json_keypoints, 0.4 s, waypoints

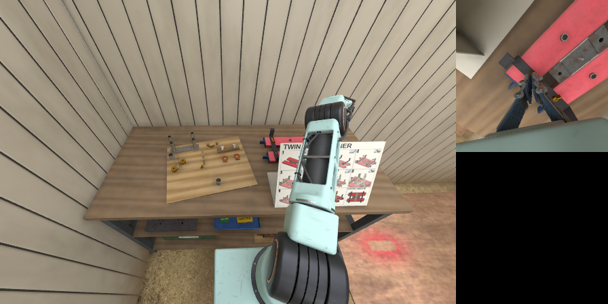R 595 -374 58, 0 0 -100, 50 87 0, 3. Base. Head -2 48. Camera -2 132 728, 66 -2 -75, -3 -100 0
{"arm": {"points": [595.4, -374.2, 177.8, 589.6, -383.8, 57.8, 601.0, -364.0, 57.8]}, "base": [0.0, 0.0, 0.000], "head": [-0.033, 0.845]}

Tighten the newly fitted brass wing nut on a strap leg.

{"arm": {"points": [595.5, -374.0, 177.9, 578.9, -400.8, 57.9, 611.6, -347.0, 57.9]}, "base": [0.0, -0.1, 0.000]}
